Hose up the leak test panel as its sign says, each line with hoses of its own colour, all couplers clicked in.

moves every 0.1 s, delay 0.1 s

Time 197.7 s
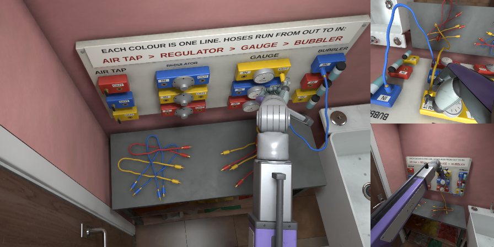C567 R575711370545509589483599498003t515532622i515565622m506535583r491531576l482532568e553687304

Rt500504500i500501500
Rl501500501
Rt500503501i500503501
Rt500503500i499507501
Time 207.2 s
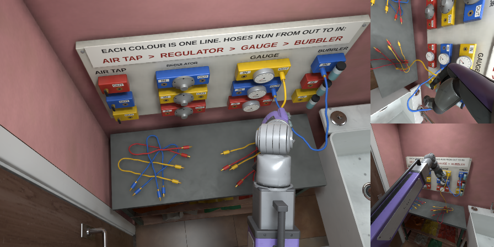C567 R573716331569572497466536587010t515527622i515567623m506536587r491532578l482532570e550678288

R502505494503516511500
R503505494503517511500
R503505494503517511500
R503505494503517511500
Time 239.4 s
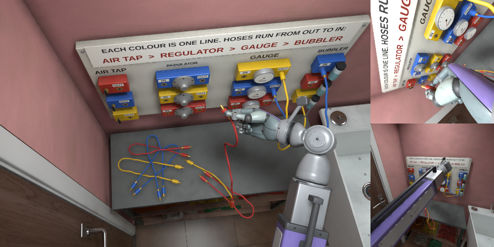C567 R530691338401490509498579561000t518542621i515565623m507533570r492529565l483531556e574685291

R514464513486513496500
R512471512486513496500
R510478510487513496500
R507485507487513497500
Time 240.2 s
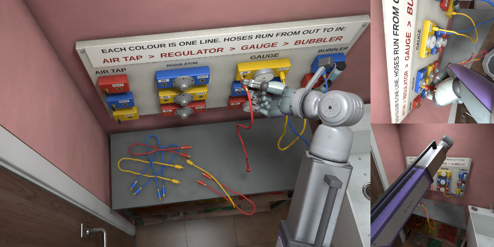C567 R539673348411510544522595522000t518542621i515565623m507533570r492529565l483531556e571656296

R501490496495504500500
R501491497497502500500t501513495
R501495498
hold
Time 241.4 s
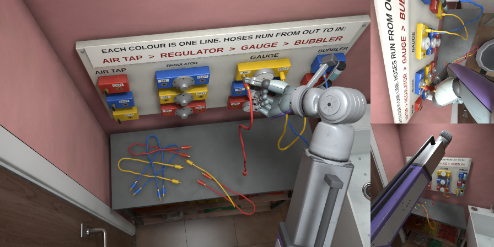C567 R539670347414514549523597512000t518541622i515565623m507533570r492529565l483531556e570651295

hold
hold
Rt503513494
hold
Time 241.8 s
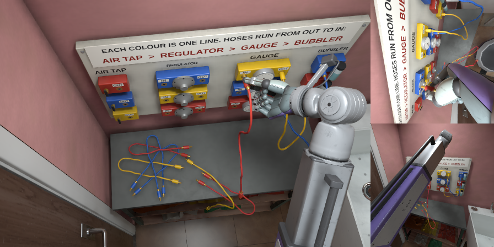C567 R539670347414514549523597512000t518541622i515565623m507533570r492529565l483531556e570651295

hold
hold
hold
hold
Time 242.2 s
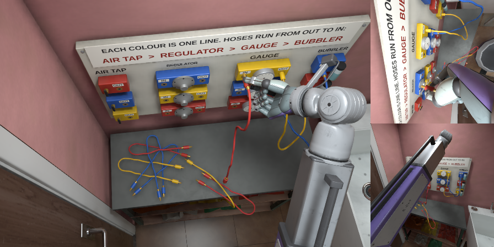C567 R539670347414514549523597512000t519541622i515565623m507532570r492529565l483531556e570651295

hold
hold
hold
hold
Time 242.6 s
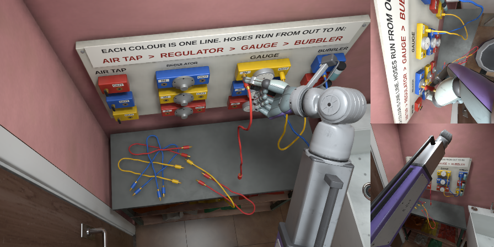C567 R539670347414514549523597512000t519541622i515565623m507532570r492529565l483531556e570651295

hold
hold
hold
hold
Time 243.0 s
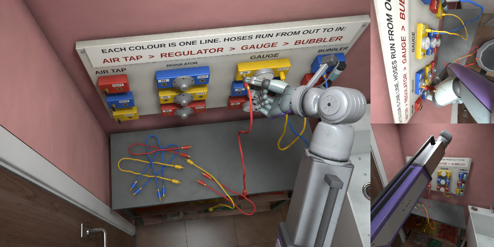C567 R539670347414514549523597512000t519541622i515565623m507532570r492529565l483531556e570651295

hold
hold
hold
hold
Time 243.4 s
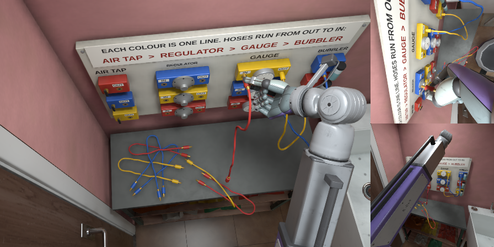C567 R539670347414514549523597512000t519541622i515565623m507532570r492529565l483531556e570651295

hold
Rt501512495
hold
hold
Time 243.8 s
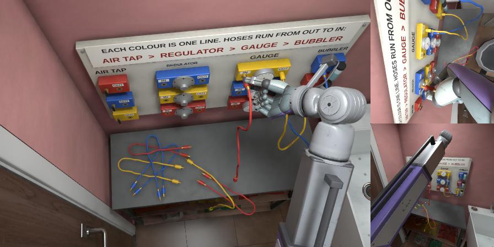C567 R539670347414514549523597512000t519541622i515565623m507532570r492529565l483531556e570651295

hold
hold
hold
hold
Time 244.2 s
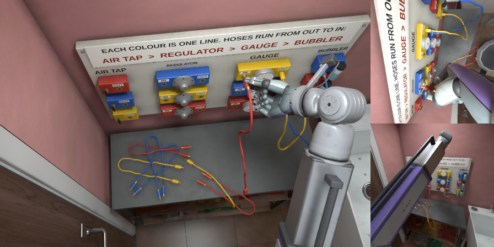C567 R539670347414514549523597512000t519541622i515565623m507532570r492529565l483531556e570651295

hold
hold
hold
hold
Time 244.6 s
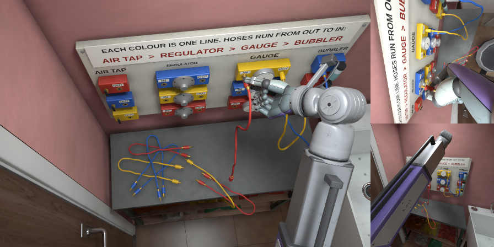C567 R539670347414514549523597512000t519541622i515565623m507532570r492529565l483531556e570651295

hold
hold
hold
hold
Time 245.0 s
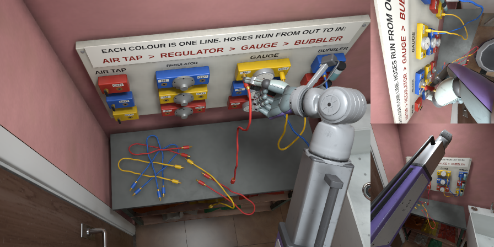C567 R539670347414514549523597512000t519541622i515565623m507532570r492529565l483531556e570651295

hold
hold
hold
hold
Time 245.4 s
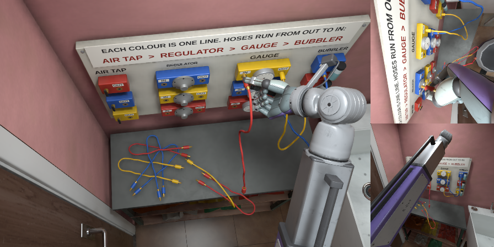C567 R539670347414514549523597512000t519541622i515565623m507532570r492529565l483531556e570651295

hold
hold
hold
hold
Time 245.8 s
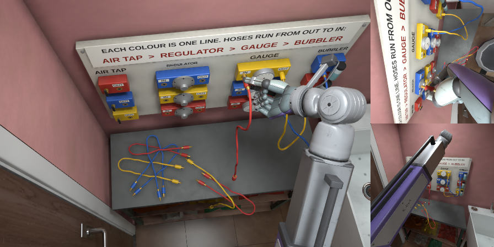C567 R539670347414514549523597512000t519541622i515565623m507532570r492529565l483531556e570651295

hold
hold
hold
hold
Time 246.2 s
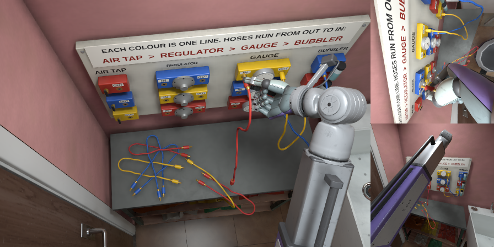C567 R539670347414514549523597512000t519541622i515565623m507532570r492529565l483531556e570651295

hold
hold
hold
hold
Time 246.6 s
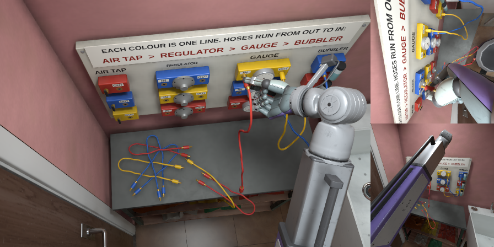C567 R539670347414514549523597512000t519541622i515565623m507532570r492529565l483531556e570651295

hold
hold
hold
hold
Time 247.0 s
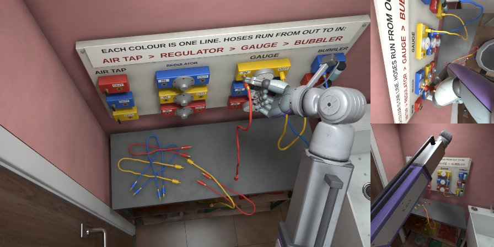C567 R539670347414514549523597512000t519541622i515565623m507532570r492529565l483531556e570651295

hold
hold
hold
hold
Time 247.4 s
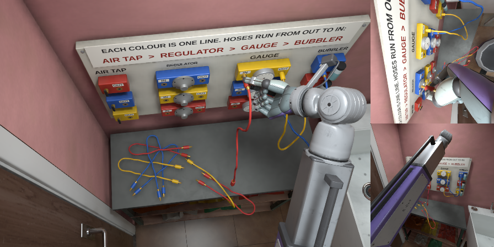C567 R539670347414514549523597512000t519541622i515565623m507532570r492529565l483531556e570651295

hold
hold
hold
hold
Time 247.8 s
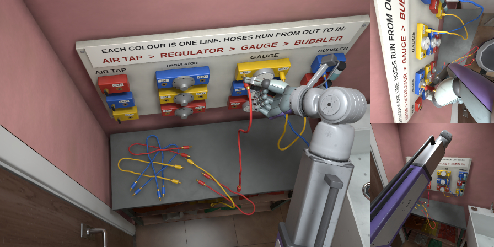C567 R539670347414514549523597512000t519541622i515565623m507532570r492529565l483531556e570651295

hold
R512499497500501502500
R525500494499502503500
R537500491499503504500
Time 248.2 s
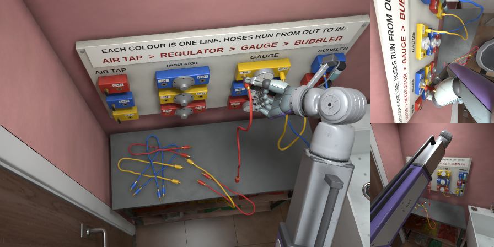C567 R540670347414513550522597512000t519541622i515565623m507532570r492529565l483531556e571651295

R542500490499504505500
R545500490499505505500
R546500491499505505500
R546500491498504505500
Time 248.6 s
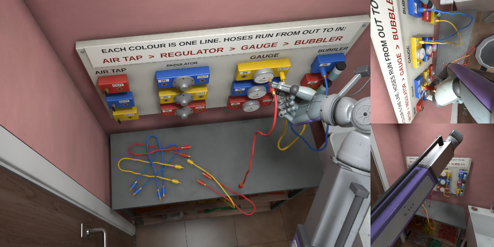C567 R557670343416508554516598510000t519541622i515565623m507532570r492529565l483531556e585653290

R547501492498504505500
R547502492498504505500t501513495i502487497
R547502493499505505500t501512495i502488497
R547503495500505505500
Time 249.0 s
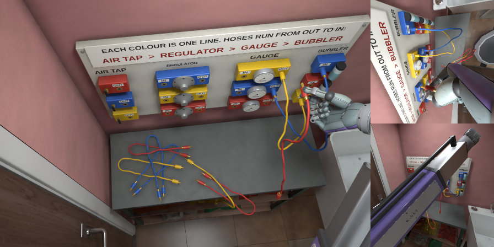C567 R576670340419504559510599507000t519541622i515565623m507532570r492529565l483531556e601655287

R546504497501504505500
R545506500502504505500
R546507503503505505500t498512495i501487498
R544511508505505505500
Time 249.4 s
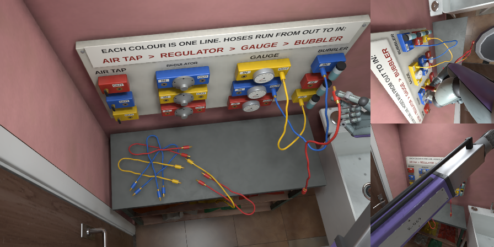C567 R595672338423497564503600508000t518541622i516565622m507532570r492529565l483531556e618659284

R542514513507505504500
R537518520510505504500
R532520525511506504500t502516493i502484496
R525524529512506504500t503519492i503481495
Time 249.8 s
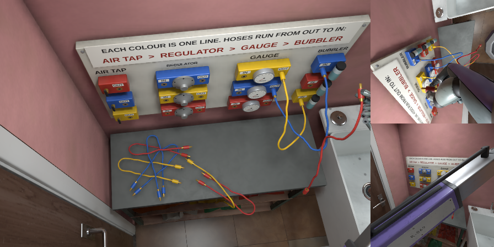C567 R612677343428486568497598518000t515541622i515565623m507533570r492529565l483531556e632668285

R519528531513506503500t503521490i503478494
R510532532512505503500t504524488i504475492
R503535531510505502500t504526486i505472491
R496538527508504501500t505527485i505471490
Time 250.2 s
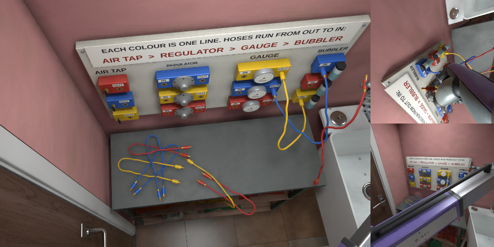C567 R621688356434470569494594535000t514541622i515565623m507533570r492529565l483531556e638685291

R493541523505504500500
R493543516500503500500
R494545510494503499500
R495545502489502499500
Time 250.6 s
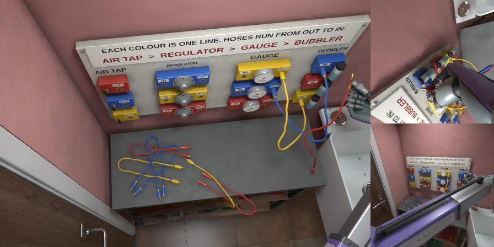C567 R620704365437465569495591542000t514542621i517565623m507533570r492529565l483531556e635702298

R494543497485501498500
R488542496482500498500
R481538498481499497500
R475530504483499498500
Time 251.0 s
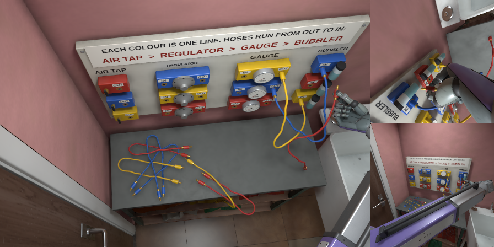C567 R618723366438479575497597525000t514542621i517565623m507533570r492529565l483531556e632710299

R474520511485500498500
R475510516488500498500
R480503517492500498500t504524487i503473491
R488499511496500499500t503517492i502481495
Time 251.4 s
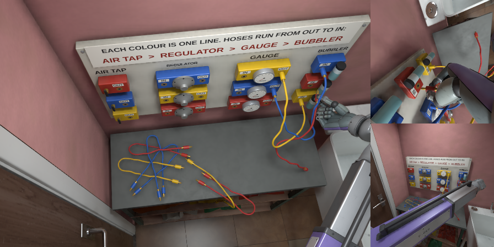C567 R608733370437497578499600504000t514542621i517565623m507533570r492529565l483531556e623710307

R495498504498500500500t502512495i499487497
hold
hold
hold
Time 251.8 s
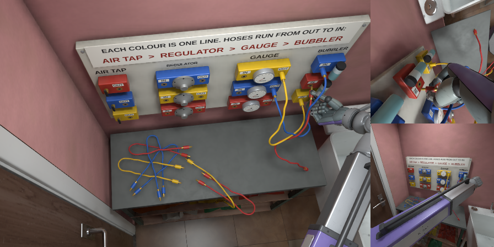C567 R605733373437500578500600500000t514541622i517565623m507533570r492529565l483531556e621709310

R498507504
R497514507
R497512507
R499504504
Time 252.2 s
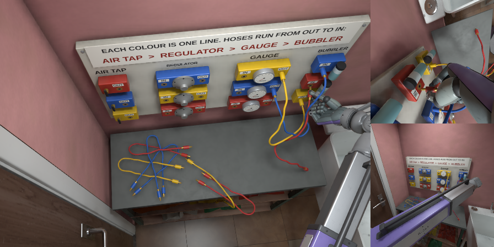C567 R605736374437500578500600500000t514540622i516565623m507533570r492528564l483531556e621711312

R502498503
R504497502
R503497502t503515494i501485496
R501498503t504518492i502482495
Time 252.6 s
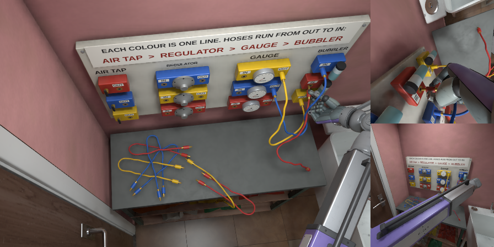C567 R605737376437500578500600500000t513541622i516565623m507533570r492528564l483531556e621712313

Rt504520491i503479494
R500499502t505522489i504476493
Rt506525488i505473492
Rt506527486i505471490
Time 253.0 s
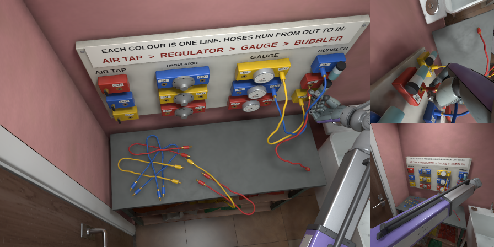C567 R606737376437500577500600499000t512541621i515565623m507533570r492528564l483531556e622712314

Rt507527486i505471490
Ri505471490
R500498500
R500498497
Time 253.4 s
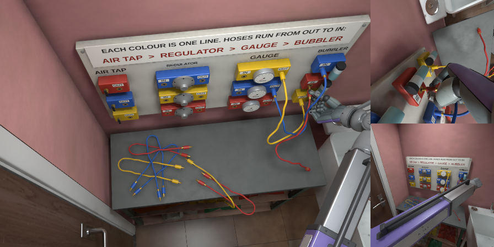C567 R606737376437500577500600499000t512542621i516565623m506533570r492528564l483531556e622712314

R500499496
R499500497t505521491i503478494
R499499500t504513495i501487497
R499499502i501487497
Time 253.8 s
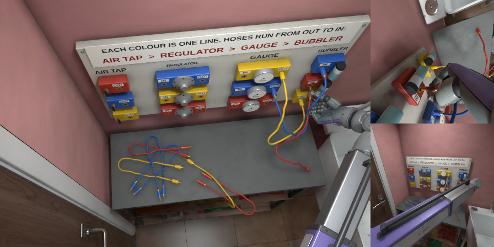C567 R606737375437500578500600500000t513541622i517564623m506533570r492528564l483531556e622712313

R501498503t504515494i501487497
R503497502
R504497502
R503497502
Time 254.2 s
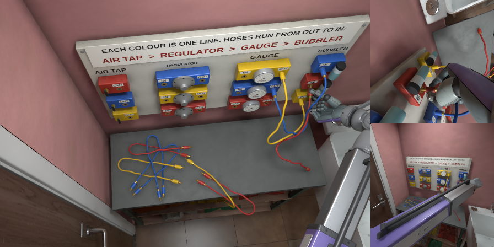C567 R606737376437500578500600500000t513540622i516564623m506533570r492528564l483531556e622711314

Rt505518493i502483496
Rt505520491i502480494
R500499502t506523489i503477493
Rt506525488i504474492
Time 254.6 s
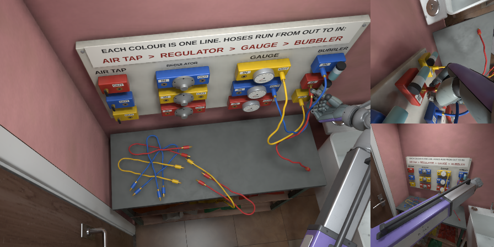C567 R607736376437500577500600499000t512541622i516565623m506533570r492528564l483531556e623711314

Rt507527486i505471490
Rt508532481i506466486
R500497502t509535478i507462483
R500496502t509536478i507461483
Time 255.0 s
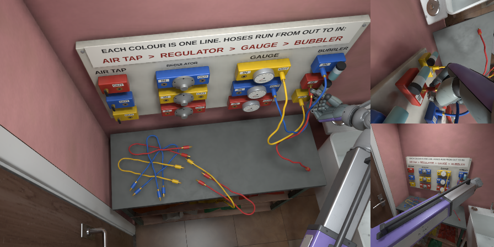C567 R607736377437500577500600500000t511542622i516564623m506533570r492529564l483531556e623711314

R501495503
R501494504
R500494506
R498493509
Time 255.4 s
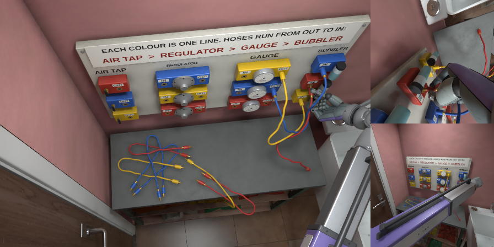C567 R607735377437501577500600499000t511544621i515566623m506533570r492529564l483531556e623710315

R497492511
R497492513
R497493513
R496493511
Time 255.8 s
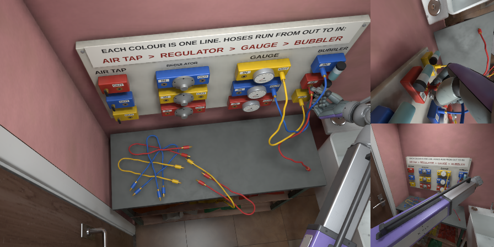C567 R607734379437501577500600498000t511547620i515569623m506533571r492528564l483531556e623709317

R496492511
R497492512
R498495511
R498498511t508527482i509453482
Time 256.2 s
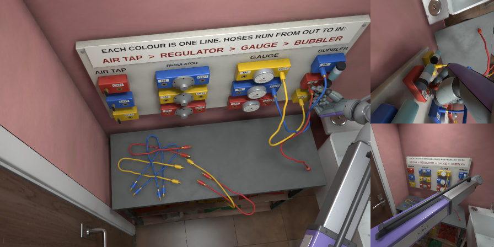C567 R607733380436502577500600498000t512549619i514572623m506533571r492529564l483531556e623708318

hold
hold
hold
R499498505
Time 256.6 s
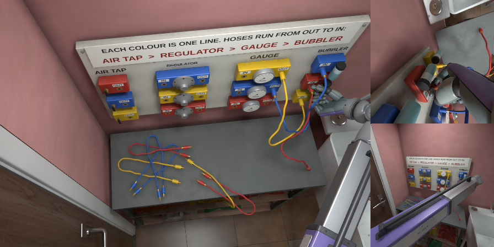C567 R607733380436502577500600498000t513550619i514572623m506533571r492529564l483531556e623708319

R499499501
R500500499502501500500
R500500496
hold
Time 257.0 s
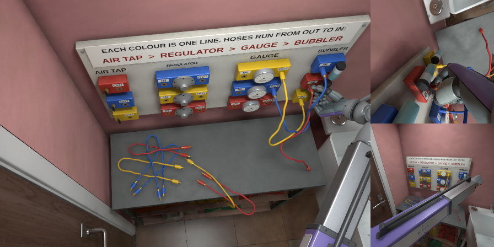C567 R607734380436501577500600499000t513548619i514571623m506533571r492528564l483531556e623708318

hold
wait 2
R500499498t506525484i508458485m501499500r500501501l500500502
R500499499t504509494i505472493m500500506r500500503
Rt502489501i502489499m500502512r499502508l500500509
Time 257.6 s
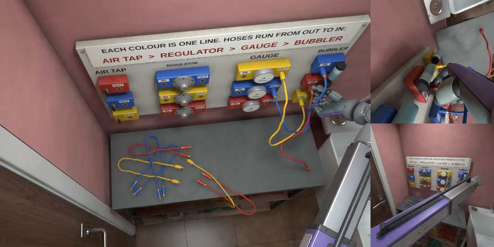C567 R607734380436500577500600499000t514547620i515570623m507533571r492528564l483531556e623709317

R500499498501500500500t501483502i500496500m500501509r499502509l500501513
R500501493501497500500t500481502i499495499r500502508
R501504487501494500500t499489501m500501503r500502506
R501506483500492500500t500497500i501494499m500501503r500502507
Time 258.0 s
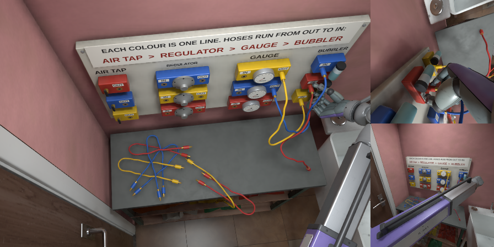C567 R607735379434500575500600500007t515530622i515569623m507534581r492529573l482531567e624709317

R501506484500492500500i500495499m500501503r499503506l500501502
R500504490i500498500m500501503r499504506l500501502
Rt500500501i500501501m500501503
hold
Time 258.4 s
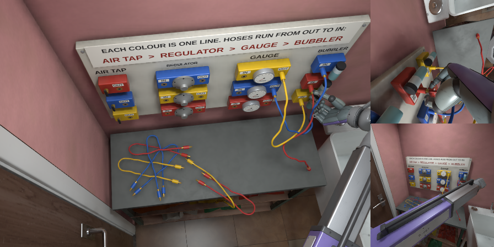C567 R607737373428500569500600500006t515529621i515564622m507536585r491533581l482532570e627711315

Rr500501500
Rr500500499
Rt500498500i499503500r500499498
hold
Ri500502500r500499498
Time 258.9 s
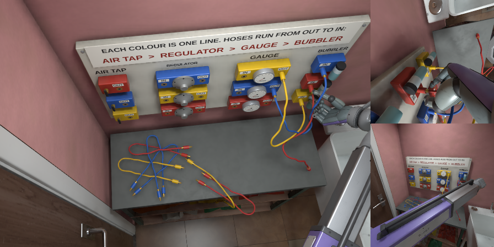C567 R607737373428500569500600500009t515528622i515567623m507536586r491533580l482532571e627712315

hold
Rr501499498
hold
Rr500499498
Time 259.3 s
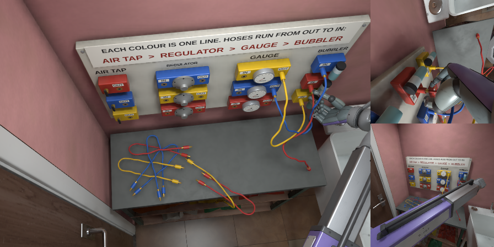C567 R607737373428500569500600500010t515527622i515568623m507536586r491532579l482532571e627712315

R500498499r500499498
R500497499r500499498
R500497499
R500497498r500499499l501500501
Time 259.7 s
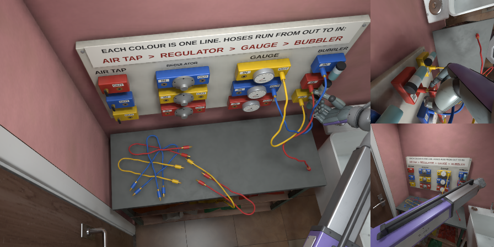C567 R607736373428500569500600500010t515527622i515568623m507536586r491531578l482532570e628711315

R502498494
R505499489
R509499483
R512494477
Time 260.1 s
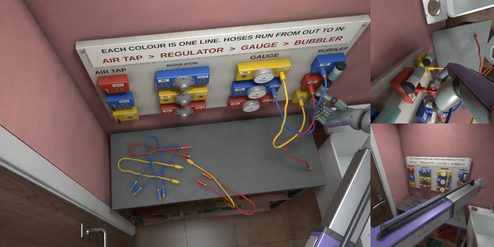C567 R609736371428500569500600500010t515527622i515568623m507536586r491531578l482532571e628711313

R513487474
R510485479r500501500
R505490488
hold
